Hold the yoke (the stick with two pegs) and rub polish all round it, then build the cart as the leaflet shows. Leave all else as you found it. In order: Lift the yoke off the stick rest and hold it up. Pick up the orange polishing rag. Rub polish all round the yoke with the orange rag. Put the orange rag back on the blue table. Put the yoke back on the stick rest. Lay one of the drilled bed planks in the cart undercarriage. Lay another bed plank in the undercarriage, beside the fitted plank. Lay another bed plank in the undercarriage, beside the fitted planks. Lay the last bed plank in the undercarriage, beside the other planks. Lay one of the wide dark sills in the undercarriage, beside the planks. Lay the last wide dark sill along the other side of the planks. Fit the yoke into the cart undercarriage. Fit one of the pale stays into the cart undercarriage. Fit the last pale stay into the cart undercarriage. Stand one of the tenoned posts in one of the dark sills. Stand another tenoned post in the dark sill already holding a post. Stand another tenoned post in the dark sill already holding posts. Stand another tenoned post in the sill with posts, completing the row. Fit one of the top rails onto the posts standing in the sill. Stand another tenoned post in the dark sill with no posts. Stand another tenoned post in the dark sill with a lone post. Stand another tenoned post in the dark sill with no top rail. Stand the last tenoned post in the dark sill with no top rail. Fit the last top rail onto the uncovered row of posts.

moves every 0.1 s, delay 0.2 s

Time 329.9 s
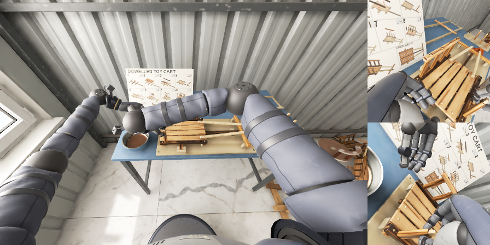C546 R479612342534594503498498600004t515533624i516560625m507546563r490543556l478542551e543552325 L453611362558560445442483420020t515471624i521436626m504436625r488435622l472433610e401587292

Rt500497500i499503500m500497505r500499504l500499503
Ri500502500m500499505r500498507l500499504
Rm500500503l500499502
R501498500m500500502r500500503l500500502
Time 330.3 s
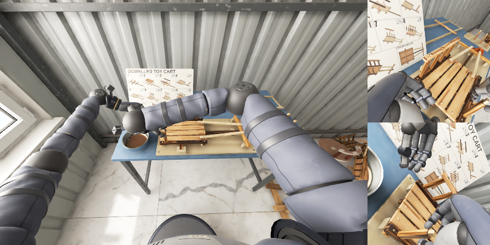C546 R479612342534594503498498600008t515530624i515564625m507543567r490541561l478541554e543552325 L453611362558560445442483420020t515471624i521436626m504436625r488435622l472433610e401587292

R501489500m500500502r500500502l501499504
R502478500m500500502r500500502l501499503e503486500
R511471502m500500502l501499503e512471500
R522470505500500501500m500500502r500500501e524468500
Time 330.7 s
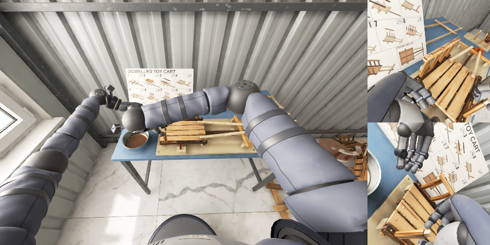C546 R480606343534594503498498600009t515530624i515564625m507543570r490540565l479539559e544549325 L453611362558560445442483420020t515471624i521436626m504436625r488435622l472433610e401587292

R537479509500500502500m500500502e541480501
R549491511499500502500m499500502e552491500
R554497513499500503500m499500502e559497497
R555499513499500503500m500501502e560501493 L501500500
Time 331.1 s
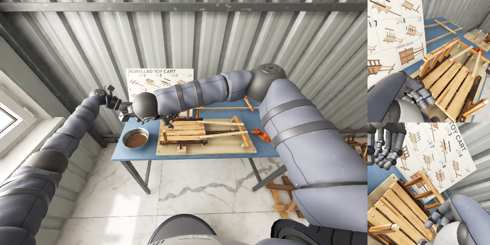C546 R497598347531595503498498600009t515530624i515564625m506543573r490540566l479539560e560539325 L453611362558560445442483420020t515471624i521436626m504436625r488435622l472433610e401587292

R554500512500500503500e559502488
R553500511500500502500e558500483
R553500512500500502500e555502479
R553500513499500503500e555508475
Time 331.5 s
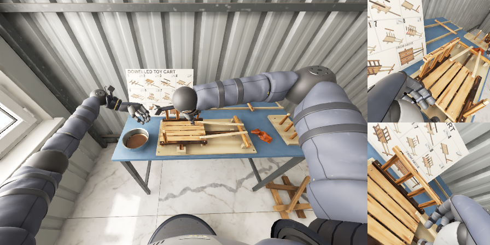C546 R521598352527596503497498600009t515530624i516564625m507544574r490540566l479539560e586540320 L453611362558560445442483420020t515471624i521436626m504436625r488435622l472433610e401587292

R554502512499500503500e553511471
R554502512500500503500
R553502512500500503500
R553501513500500503500
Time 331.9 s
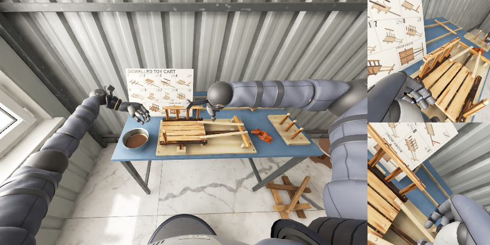C546 R544599357522597502497499600009t515530624i516564625m507544574r490540566l479539560e609544307 L453611362558560445442483420020t515471624i521436626m504436625r488435622l472433610e401587292

R553502513500500503500
R553503512500500503500
R554503512500500504500e525505465
R554502512500500504500e521502466
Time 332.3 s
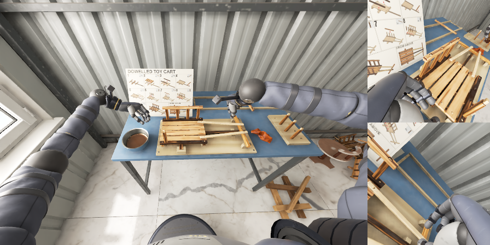C546 R567600363517598501497499600009t515530624i516564625m507544574r490540566l479539560e624548291 L453611362558560445442483420020t515471624i521436626m504436625r488435622l472433610e401587292

R553503512500500503500
R553503512500500503500
R553503512500500503500
R554504512500500503500
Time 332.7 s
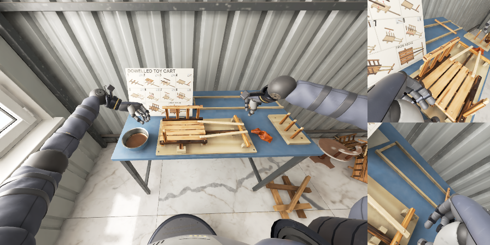C546 R588600367513599501497499600009t515530624i516564625m507544574r490540566l479539560e632549278 L453610362558560445442483420020t515471624i521436626m504436625r488435622l472433610e401587292

R553504512500500503500
R553504512500500503500
R553504513500500503500
R553505513500500503500e498498503
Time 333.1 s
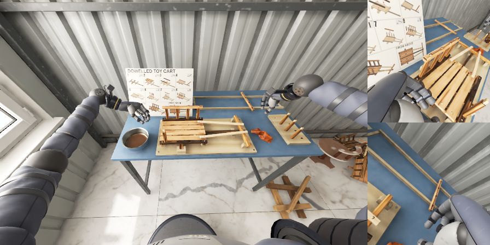C546 R614603373507600500497500600009t515530624i516564625m507544574r490540566l479539560e634551272 L453611362558560445443483420020t515471624i521436626m504436625r488435622l472433610e401587292

R553505512500500503500
R552506512500500502500
R552508512500500502500
R550509511500500502500
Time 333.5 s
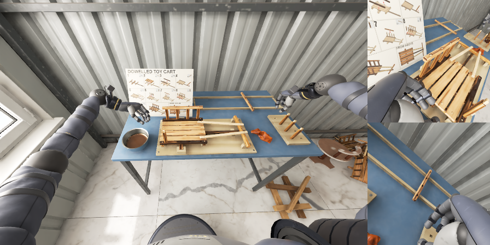C546 R634605378503600500497500600009t515530624i516564625m507544574r490540566l479539560e633552275 L453611362558560445443483420020t515471624i521436626m504436625r488435622l472433610e401587292

R542510509
R531510507500500501500
R517506503
hold
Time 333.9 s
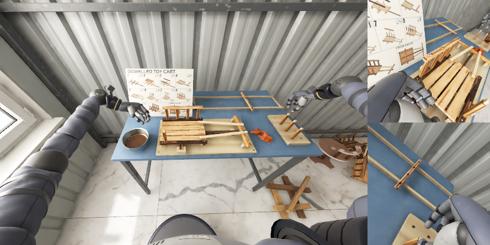C546 R653610382499600499497500600009t515530624i516564625m507544574r490540566l479539560e628554284 L453611362558560445443483420020t515471624i521436626m504436625r488435622l472433610e401587292

hold
hold
hold
hold
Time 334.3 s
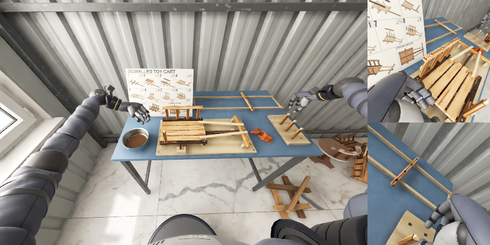C546 R654610382500600500497500600009t515530624i516564625m507544574r490540566l479539560e628555285 L453611362558560445443483420020t515471624i521436626m504436625r488435622l472433610e401587292

R500509500
R500518500
R500521500
R500519500
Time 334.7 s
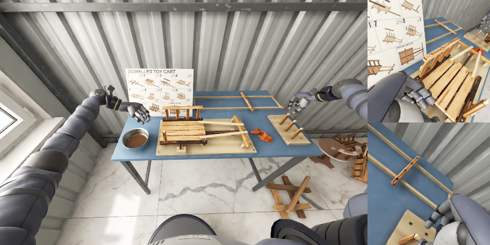C546 R654614382500600500497500600009t515530624i516564625m507544574r490540566l479539560e628556286 L453611362558560445442483420020t515471624i521436626m504436625r488435622l472433610e401587292

R500517500
R499515500
R500509500
R500503500
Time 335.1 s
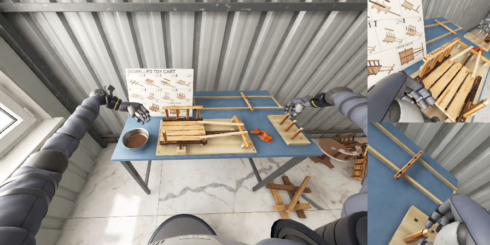C546 R654622382500600500497500600009t515530624i516564625m507544574r490540566l479539560e627559287 L453611362558560445442483420020t515471624i521436626m504436625r488435622l472433610e401587292

hold
Rt500503500i500497500
Rt500504500i500496500
Ri500496500
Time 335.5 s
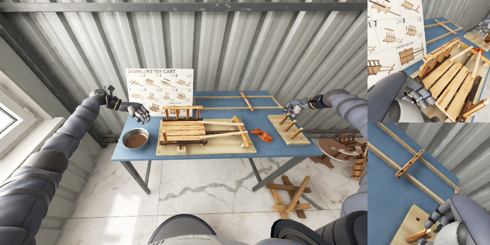C546 R654623382500600500497500600007t515531624i516563625m507544574r490540566l479539560e627560287 L453611362558560445442483420020t515471624i521436626m504436625r488435622l472433610e401587292

Rt500503500i500496500
Rt500503500i501496500
Rt500503500i501496500
Rt500502500i500497500
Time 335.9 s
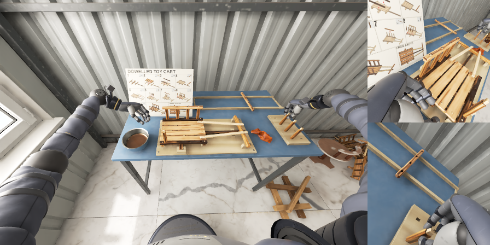C546 R654623382500600500497500600002t515535624i516558625m507544574r490540566l479539560e627560287 L453611362558560445442483420020t515471624i521436626m504436625r488435622l472433610e401587292

Rt500503499i500496499m500500499l500500499
Rt501508497i501492497m500500497r500500497l500500498
Rt501512496i502489495l501500497
Ri502490496m500500497r500500497
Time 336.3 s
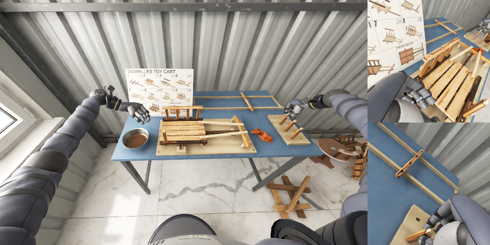C546 R654622382500600500497500600000t515535624i516557625m507544573r490540565l479539559e627560287 L453611362558560445442483420020t515471624i521436626m504436625r488435622l472433610e401587292

R500497500i502489496m500500497r500500497l501501497
R500493500m500500497r500500497
R500489500m500500497r500500497l500500498
R498487499m500500497r500500497l500500498e503491497
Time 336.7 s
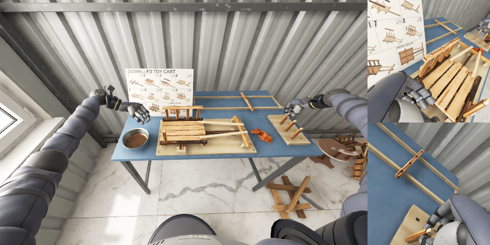C546 R654621382500600500497500600000t515536624i516556625m507544569r490540561l479540555e627559287 L453611362558560445442483420020t515471624i521436626m504436625r488435622l472433610e401587292

R489482497
R478478494m500500497r500501498l500501498
R464482490
R453488488m500500497r500501498
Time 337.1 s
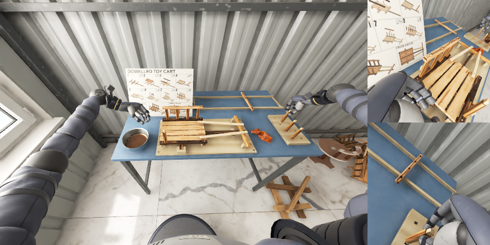C546 R647613380500600500497500600000t515536624i516556625m507544565r490541558l479540552e630555282 L453611362558560445442483420020t515471624i521436626m504436625r488435622l472433610e401587292

R449492487
R448493487m500501498r499501499l500501499
R447494487
R447495487
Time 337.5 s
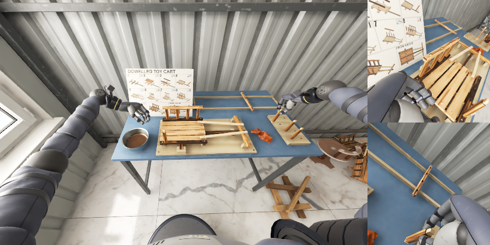C546 R628610376500600500497500600000t515536624i516556625m507545563r490542556l479541552e634553272 L453611362558560445442483420020t515471624i521436626m504436625r488435622l472433610e401587292

R448495487
R448496487e498497502
R448497487e497496506
R448496487e496497508
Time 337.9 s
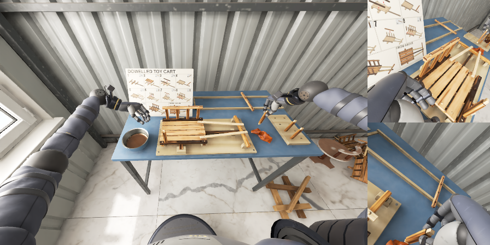C546 R602608369500600500497500600000t515536624i516556625m507545562r490542556l478542551e635553271 L453612362558560445442483420020t515471624i521436626m504436625r488435622l472433610e401588292

R448497487e495497512
R448497487
R448497487
R448498487500501500500t502512496r500501499
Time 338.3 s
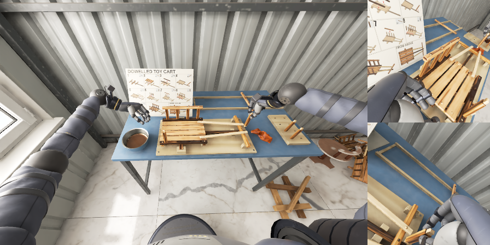C546 R582606365500600500497500600000t515536624i516556625m507545562r490542556l478542551e633551276 L453611362558560445442483420020t515471624i521436626m504436625r488435622l472433610e401587292

R448498487
R448498487e483494529
R448498486e478492532
R448498486
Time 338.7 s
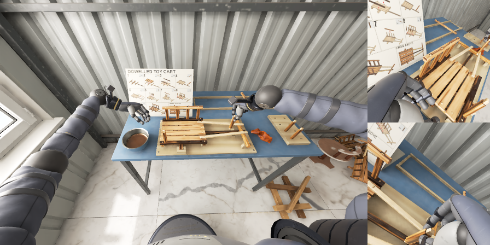C546 R556605358500600500498500600000t515536624i516556625m507545562r490543556l478542551e626550288 L453611362558560445442483420020t515471624i521436626m504436625r488435622l472433610e401587292

R448498487
R448498488
R448499487
R448499486e459494533
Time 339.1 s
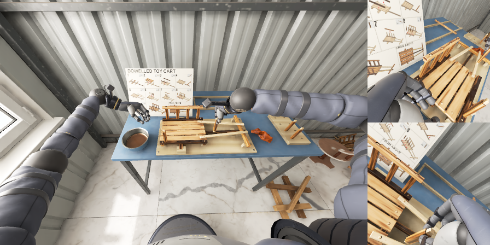C546 R536604353500600500498500600000t515536624i516556625m507545562r490543556l478542551e614547303 L453611362558560445442483420020t515471624i521436626m504436625r488435622l472433610e401587292

R448500486
R448501487
R449502487
R451502488e452499520
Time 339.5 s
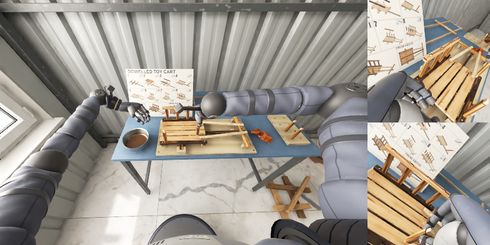C546 R514605348500600500498500600000t515536624i516556625m507545562r490543556l478542551e595547317 L453612362558560445442483420020t515471624i521436626m504436625r488435622l472433610e401587292

R459504489
R470505492
R485503496
hold
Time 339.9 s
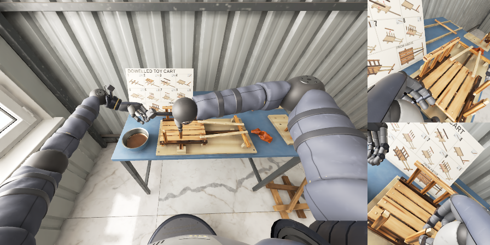C546 R496606343500600500498500600000t515536624i516556625m507545562r490543556l478542551e577547323 L453611362558560445442483420020t515471624i521436626m504436625r488435622l472433610e401587292

R501500500
hold
hold
R500503499
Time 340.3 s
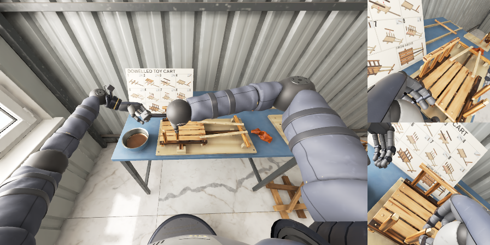C546 R494606343500600500498500600000t515536624i516556625m507545562r490543556l478542551e575548324 L453611362558560445442483420020t515471624i521436626m504436625r488435622l472433610e401587292

R500505499
R500506500
R500506500
R500505500
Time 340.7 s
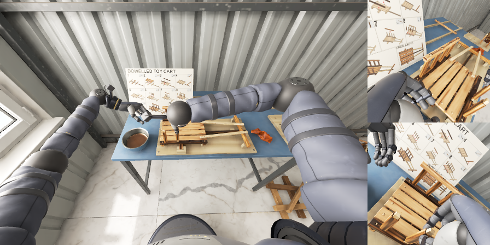C546 R494608343500600500498500600000t515536624i516556625m507545562r490543556l478542551e575549324 L453611362558560445442483420020t515471624i521436626m504436625r488435622l472433610e401587292

R500504500
R500503500
hold
hold
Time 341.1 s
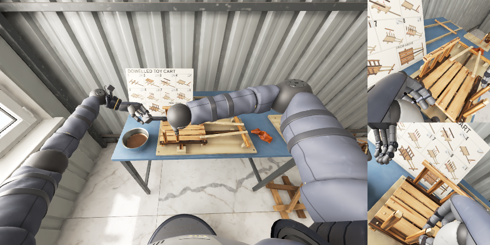C546 R494610343500600500498500600000t515536624i516556625m507545562r490543556l478542551e575550324 L453611362558560445442483420020t515471624i521436626m504436625r488435622l472433610e401587292

hold
R500502500
R500505500
hold
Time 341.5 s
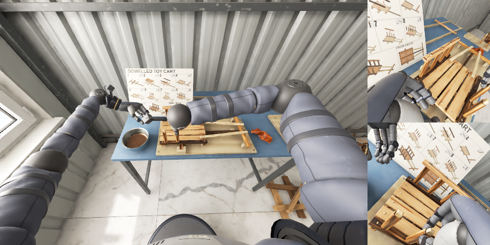C546 R494610343500600500498500600000t515536624i516556625m507545562r490543556l478542551e575550324 L453611362558560445442483420020t515471624i521436626m504436625r488435622l472433610e401587292

Rt502509498i501492498
Rt500503499i500497499
Rt500499500i500501500
Rt500498500i500502500
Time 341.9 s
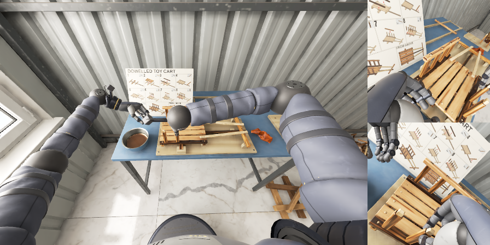C546 R494611343500600500498500600000t516536624i516557626m507545562r490543556l478542551e575551324 L453611362558560445442483420020t515471624i521436626m504436625r488435622l472433610e401587292

Rt500497500i500503500
Rt500496500i500504500
Rm500500502r500499501l500499501
Ri499503500r500499502
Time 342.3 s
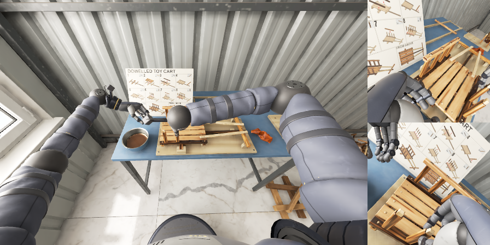C546 R494611343500600500498500600006t515532624i516561625m507545562r490543556l478542551e575551324 L453611362558560445442483420020t515471624i521436626m504436625r488435622l472433610e401587292

Rt500498500i499502500m500499507r500498506l501498505
Rm500499508r500499504l501499504
R500499500i500501500l501498503
R500490500r500501504l501499503
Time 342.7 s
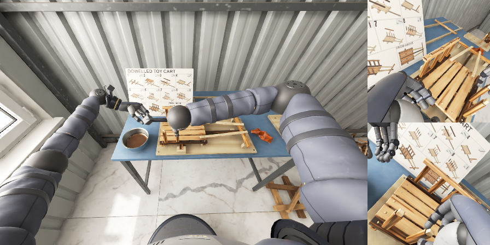C546 R494611343500600500498500600009t515530624i515564626m507544569r490540561l479540555e575551324 L453611362558560445442483420020t515471624i521436626m504436625r488435622l472433610e401587292

R502479500m499500502e504487499
R510471501l500500502e512481496
R521469503m500500502r500500502l500500501e523480492
R536479505l500500501
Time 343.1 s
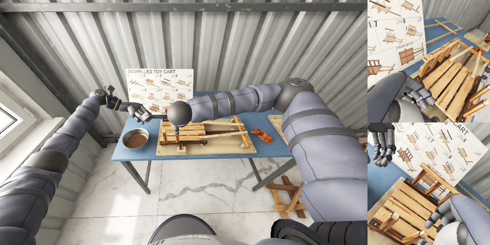C546 R496604343500600500498500600010t515530624i515564626m506544573r490541564l479538558e578546323 L453612362558560445442483420020t515471624i521436626m504436625r488435622l472433610e401587292

R547490508r500499501
R553498509r500499501l500501501
R553499509e549502473
R552500508e547501469
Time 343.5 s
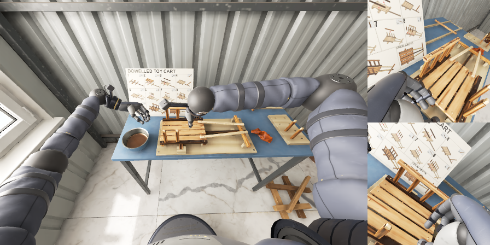C546 R518598347500600500498500600010t515530624i515564626m507544574r490540566l479539559e596544315 L453611362558560445442483420020t515471624i521436626m504436625r488435622l472433610e400587292

R552500508e543502466
R552501508
R553501509
R553502509
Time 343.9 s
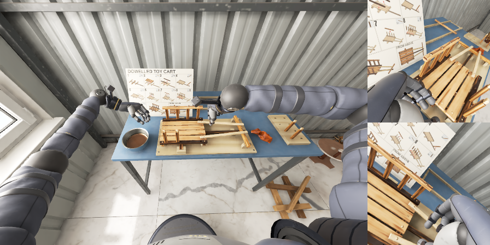C546 R538598350500600500498500600010t515530624i515564626m507544574r490540566l479539560e616545300 L453611362558560445442483420020t515471624i521436626m504436625r488435622l472433610e401587292

R552502509
R552502508
R552502508
R552503509
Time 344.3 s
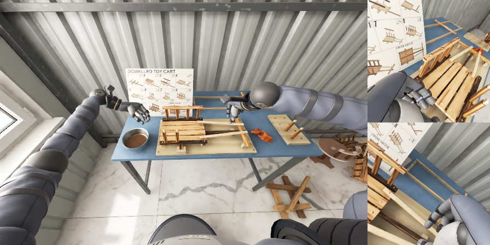C546 R561599354500600500498500600010t515530624i515564626m507544574r490540566l479539560e629549283 L453611362558560445442483420020t515471624i521436626m504436625r488435622l472433610e401587292

R552503509
R552503508
R552503508
R552504509
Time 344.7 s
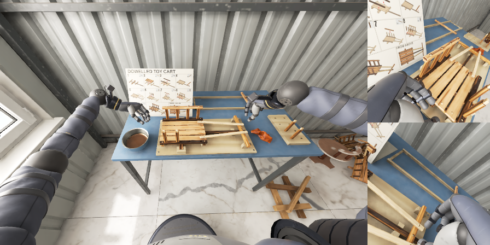C546 R584600357500600500498500600010t515530624i515564626m507544574r490540566l479539560e635551269 L453611362558560445443483420020t515471624i521436626m504436625r488435622l472433610e401587292

R552504509
R552504508
R552505508
R552505509
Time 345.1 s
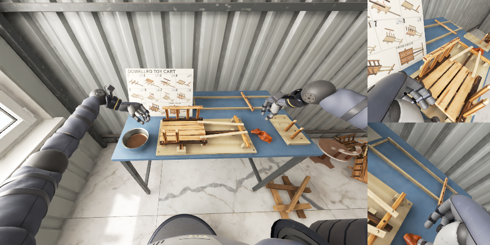C546 R607602361500600500498500600010t515530624i515564626m507544574r490540566l479539560e637552262 L453611362558560445443483420020t515471624i521436626m504436625r488435622l472433610e401587292

R552505509
R552506508
R552507508
R551508508
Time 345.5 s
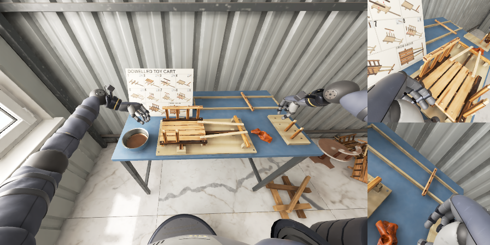C546 R630604365500600500498500600010t515530624i515564626m507544574r490540566l479539560e638553261 L453611362558560445443483420020t515471624i521436626m504436625r488435622l472433610e401587292

R548508508e496497515 Le500500499
R539510507
R528508505
R514507502
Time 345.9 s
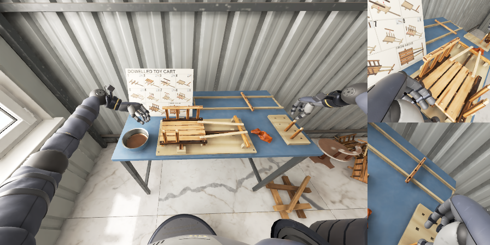C546 R652609368499600500498500600010t515530624i515564626m507544574r490540566l479539560e636552267 L453611362558560445443483420020t515471624i521436626m504436625r488435622l472433610e401587292

R504502501
hold
R500499499
hold
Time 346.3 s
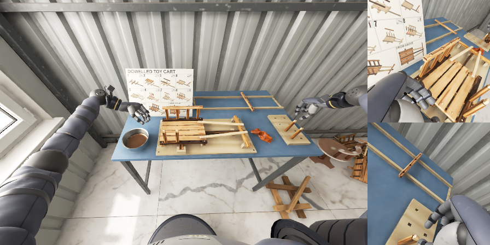C546 R654610369500600500498500600010t515530624i515564626m507544574r490540566l479539560e635553269 L453611362558560445443483420020t515471624i521436626m504436625r488435622l472433610e401587292

hold
R500509500
R500518500
R500521500
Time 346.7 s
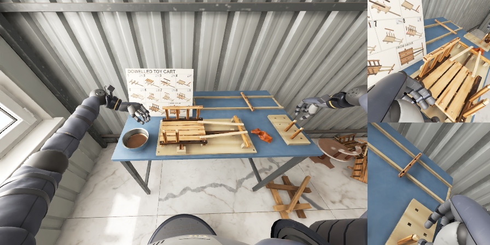C546 R654613369500600500498500600010t515530624i515564626m507544574r490540566l479539560e635553269 L453611362558560445442483420020t515471624i521436626m504436625r488435622l472433610e401587292

R500519500
R500518499
R499516499
R500509500
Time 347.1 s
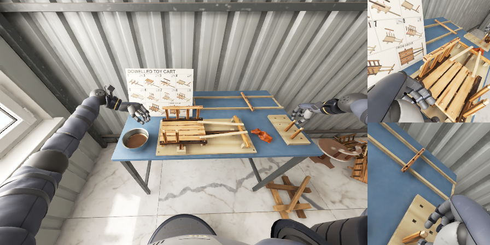C546 R654620368500600500498500600010t515530624i515564626m507544574r490540566l479539560e635555270 L453611362558560445442483420020t515471624i521436626m504436625r488435622l472433610e401587292

hold
hold
Rt500503500i500495500
Rt500504500
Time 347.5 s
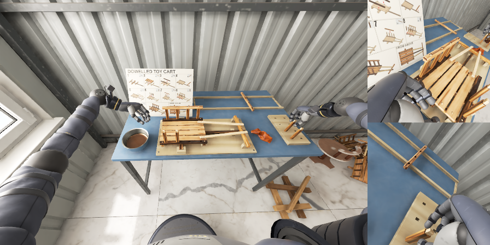C546 R654622368500600500498500600010t515530624i515564626m507544574r490540566l479539560e635555271 L453611362558560445442483420020t515471624i521436626m504436625r488435622l472433610e401587292

Rt500504500i500494500
Rt500504500i501494500
Rt500503500i501494500
Rt500504500i501494499
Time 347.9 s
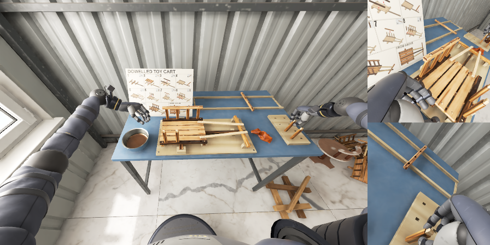C546 R654622368500600500498500600002t515534624i516558626m507544574r490540566l479539560e635555271 L453611362558560445442483420020t515471624i521436626m504436625r488435622l472433610e401587292

Rt500503499r500500499
Rt500508497i501492496m500500498r500500497l500500498
Rt501512495i502488495m500500497l501500497
R500497500i502489496m500500497r500500497
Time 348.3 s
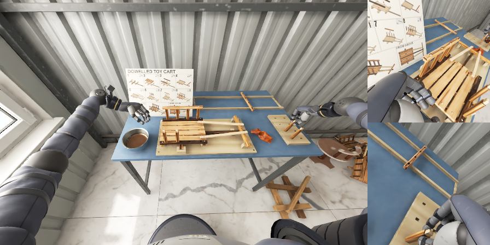C546 R654622368500600500498500600000t515534624i516555626m507544573r490540565l479539559e635555271 L453611362558560445442483420020t515471624i521436626m504436625r488435622l472433610e401587292

R499493500t502512496m500500497r500500497l501501497
R499490500i502488496m500500497r500500497
R499488499m500500497r500500497l500500498
R493480498m500500497r500500497l500500498
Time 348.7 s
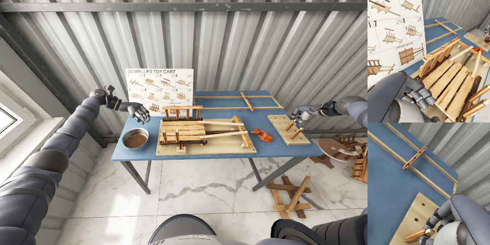C546 R654620368500600500498500600000t515535624i516555626m507544569r490540561l479540555e635555270 L453611362558560445442483420020t515471624i521436626m504436625r488435622l472433610e401587292

R483473497
R469475495m500500497r500501498l500501498
R456481492
R450486491t502511497m500500497r500501498l500501498
